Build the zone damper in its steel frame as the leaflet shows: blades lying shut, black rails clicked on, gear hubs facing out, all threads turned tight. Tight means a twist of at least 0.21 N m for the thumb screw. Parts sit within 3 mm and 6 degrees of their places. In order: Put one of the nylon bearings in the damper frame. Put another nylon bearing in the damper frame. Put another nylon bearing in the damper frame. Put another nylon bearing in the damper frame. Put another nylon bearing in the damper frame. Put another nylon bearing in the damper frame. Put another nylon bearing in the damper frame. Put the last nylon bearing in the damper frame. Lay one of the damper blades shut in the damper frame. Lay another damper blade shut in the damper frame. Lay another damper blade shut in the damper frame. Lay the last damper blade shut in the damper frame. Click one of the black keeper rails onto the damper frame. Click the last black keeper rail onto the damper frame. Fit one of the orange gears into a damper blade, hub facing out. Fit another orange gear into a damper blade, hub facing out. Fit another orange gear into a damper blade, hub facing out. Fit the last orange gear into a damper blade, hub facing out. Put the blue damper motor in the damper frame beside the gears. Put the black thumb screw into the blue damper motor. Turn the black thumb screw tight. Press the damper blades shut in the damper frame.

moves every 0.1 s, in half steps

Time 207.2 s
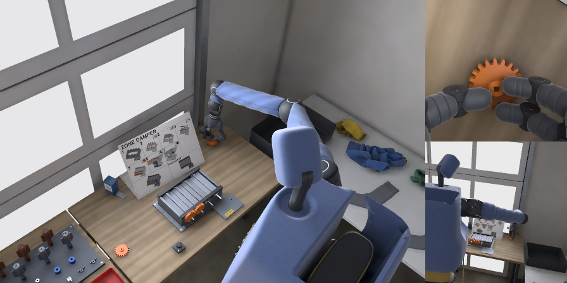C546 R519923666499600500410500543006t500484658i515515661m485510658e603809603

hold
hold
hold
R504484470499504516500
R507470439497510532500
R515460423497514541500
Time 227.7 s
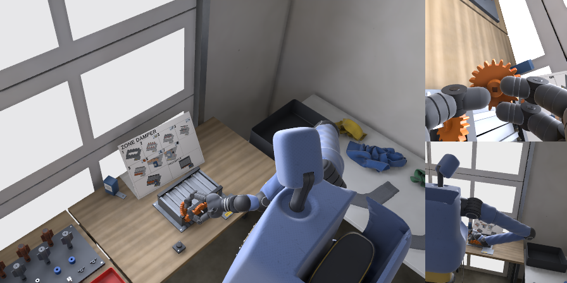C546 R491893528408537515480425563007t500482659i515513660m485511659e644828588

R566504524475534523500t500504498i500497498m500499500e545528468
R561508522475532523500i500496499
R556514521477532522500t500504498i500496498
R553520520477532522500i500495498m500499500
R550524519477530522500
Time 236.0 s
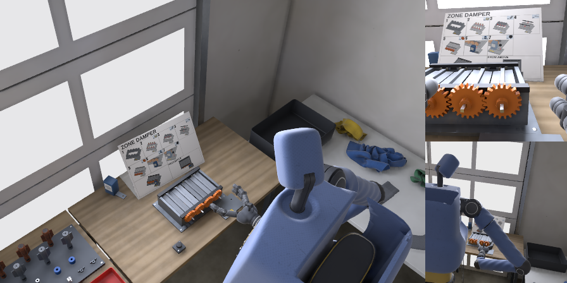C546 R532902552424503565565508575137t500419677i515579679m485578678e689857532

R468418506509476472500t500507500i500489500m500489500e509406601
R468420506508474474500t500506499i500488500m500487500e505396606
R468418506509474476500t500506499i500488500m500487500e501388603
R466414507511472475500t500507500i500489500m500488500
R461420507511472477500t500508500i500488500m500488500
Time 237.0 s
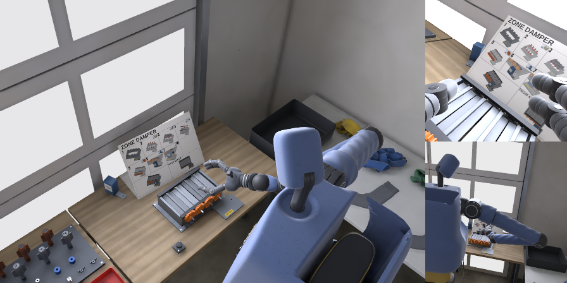C546 R506870556409529529520469593085t500444677i515552678m485552678e683817572

R409494518512470483500t500501500i500499500m500499500
R414496518512472483500t500502500i500499500m500499500
R411494517512474483500t500507500i500498500m500497500
R410496515511474482500t500503500i500501500m500501500
R410496515509476482500m500501500
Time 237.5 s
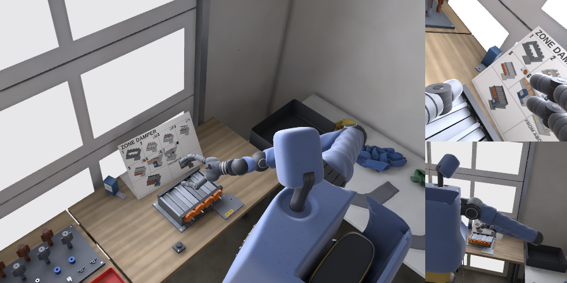C546 R486870560409538514496458590079t500448677i515549678m485549678e668822580

R410496515509476482500
R409494513510478480500
R409494513510478480500
R411494512510480478500
R411494512510482478500
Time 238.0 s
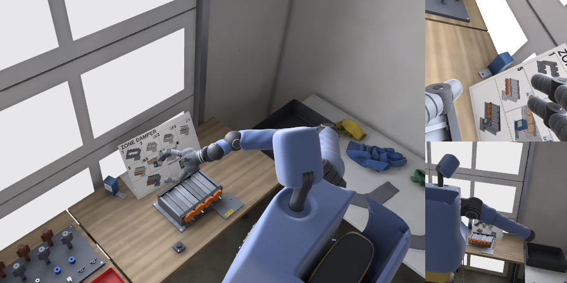C546 R462871564414551500471451582081t500448677i515551678m485551678e641831588

R411492512511482475500
R410494511510482473500
R407492512512482473500e344480530
R407494512511484471500e337470525
R406492511510486469500e329462517
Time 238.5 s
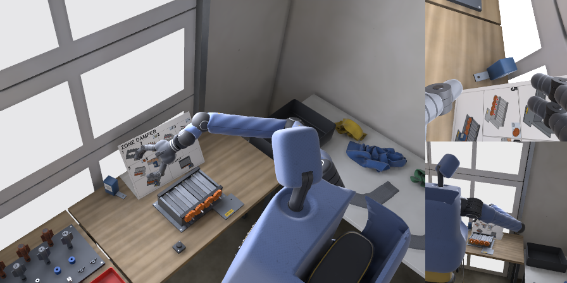C546 R437871568429570493446453570081t500448677i515551678m485551678e603829595

R403494510510486465500e315452509
R402498512511486462500
R402504512513486461500
R411522508512486459500
R421544506512488459500
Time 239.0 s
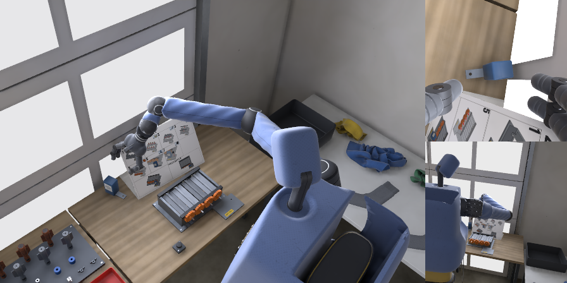C546 R412873572457590492424469557081t500448677i515551678m485551678e555815593

R435560503512490459500e334432447
R444568502511490462500e342412443
R452564505510492465500e350410433
R460560505510494469500e360426421
R466554503510494473500e368444409
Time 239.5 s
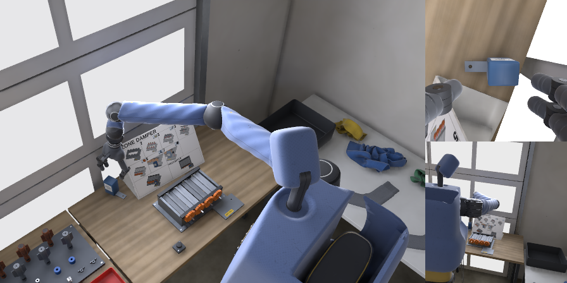C546 R398891574489599496413492549081t500448677i515551678m485551678e516796577

R472548502509496481500e392462413
R480540500506498489500e418480428
R491526500504498494500e453496451
Re474504472
hold
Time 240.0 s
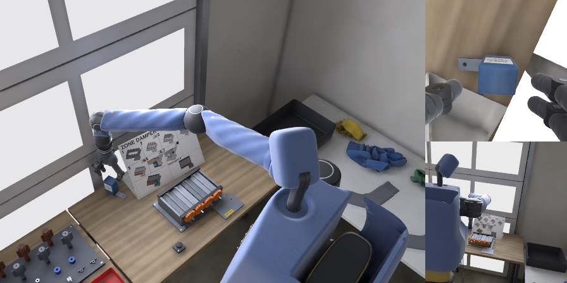C546 R394900575500600500411500546081t500448677i515551678m485551678e500790564

hold
hold
hold
hold
R502500495
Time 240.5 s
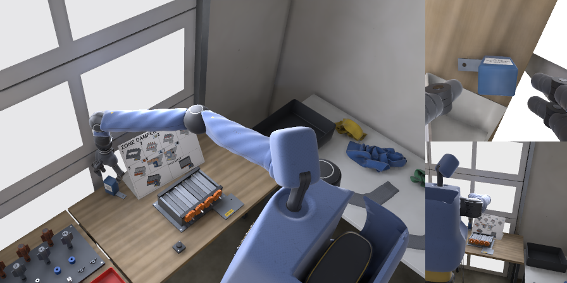C546 R394900575500600500411500546081t500448677i515551678m485551678e500790564

R502500495
hold
hold
R500508496t500505500i500495500m500495500
R498518496e481508478
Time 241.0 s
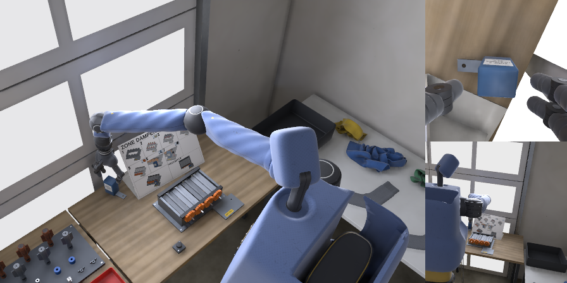C546 R394901575500600500411500546079t500449677i515550678m485550678e500790563

R498526496t500505500i500495500m500495500e476500476
R499526498t500505500i500495500m500495500e477498478
R501526497t500505500i500495500m500495500e482506480
R501522497t500505500i500495500m500495500e484512481
R503512497t500505500i500495500m500495500e486510484
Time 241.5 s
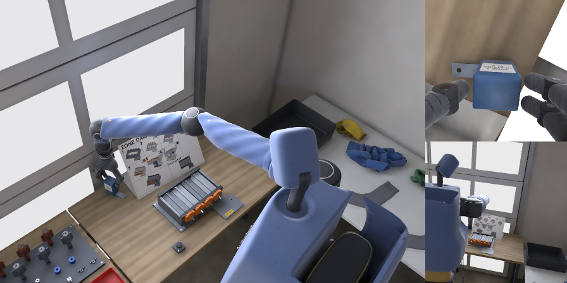C546 R394909575500600500411500546062t500457677i515542678m485541678e497790560

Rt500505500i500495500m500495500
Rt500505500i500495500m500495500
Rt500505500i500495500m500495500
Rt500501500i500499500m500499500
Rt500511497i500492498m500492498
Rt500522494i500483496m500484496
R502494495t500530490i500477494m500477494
